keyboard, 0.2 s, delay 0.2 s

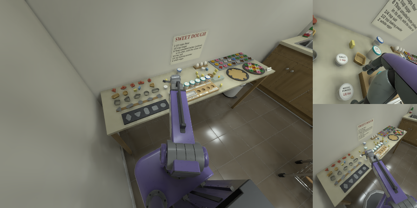R 157 713 725, 0 100 0, 26 0 97, 71, tips 15 5 122, 24 90 123, 7 90 123, -9 31 78, -18 32 70. Base. Camera 811, 0 80 60, 100 0 0

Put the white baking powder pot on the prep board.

> f2 s1
